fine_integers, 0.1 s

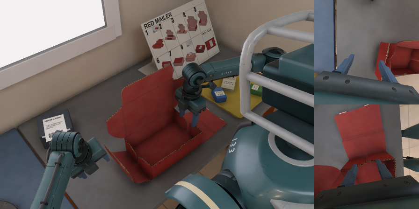R 419 -104 82, 2 1 -100, -100 -2 -2, 55. L 418 280 125, 21 -28 -94, -5 -96 28, 72. Base. Camera -74 416 836, 57 -44 -69, -61 -79 -1
41899,-10431,8157,-22261,21894,-183,5483,41782,27988,12495,28361,-279,3100,7209,0,0,0

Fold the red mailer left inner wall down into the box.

41850,-10654,6684,-22350,22057,-62,5823,42004,27627,11831,28047,-356,3094,7209,0,-10,-2
